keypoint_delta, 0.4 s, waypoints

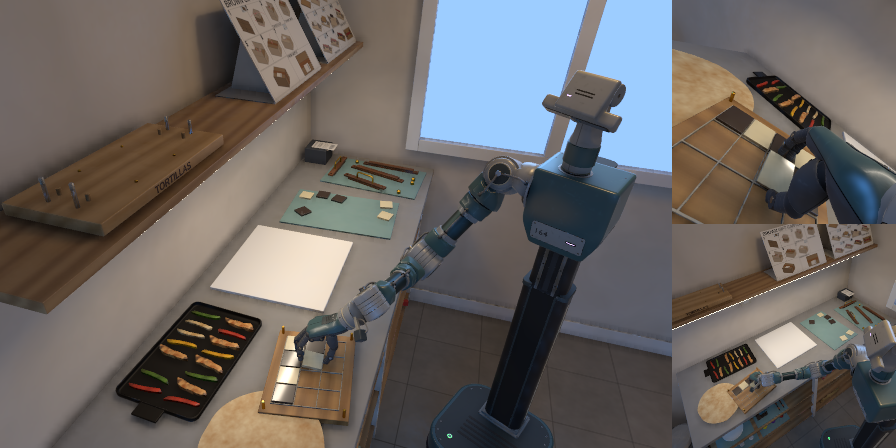R -23 966 874, -18 98 -9, -98 -17 10, 51, tips 17 15 124, 25 81 126, 7 81 126, -10 41 56, -22 42 51. Base. Camera 1009, 2 53 84, 100 -3 0

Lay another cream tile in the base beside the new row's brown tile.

R500500500513502499487498501t499492500i499505500m500505500r500500503l500499503 B500500500
